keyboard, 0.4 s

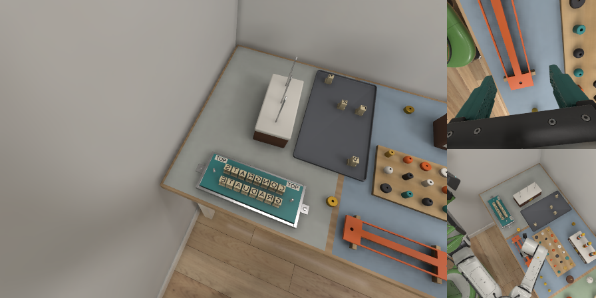R 450 437 4, 0 100 0, 44 0 90, 80. Base. Head 11 64. Camera 1351, 0 90 43, 100 0 0

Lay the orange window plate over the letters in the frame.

B -24 10 3.7
